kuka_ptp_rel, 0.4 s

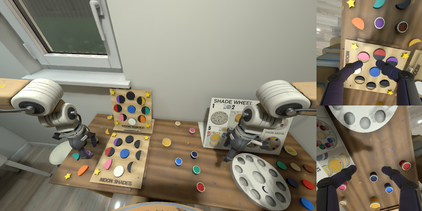R joints 107 48 -115 127 -73 1 17, 306 -300 146, 0 0 -100, -87 49 0, 52, tips 0 -35 146, 0 34 147. L joints 110 47 -120 127 -70 2 -5, 308 300 147, 0 0 -100, 99 13 0, 27, tips 0 22 146, 0 -21 147. Torso joints 568. Base. Camera 100 0 622, 73 1 -69, 1 -100 0

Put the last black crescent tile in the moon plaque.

R: GRIP(52.7)
L: PTP_REL {A1 -2.55, A2 2.78, A3 -1.68, A4 -6.07, A5 1.18, A6 -1.32, A7 -5.31}
L: GRIP(56.4)
L: SET_thumb({thumb_x 0.0, thumb_y 14.7, thumb_z 0.0})
L: SET_index({index_x 0.0, index_y -14.0, index_z -1.5})
SET_base({forward -0.1, left 0.2, turn_left 0.05})
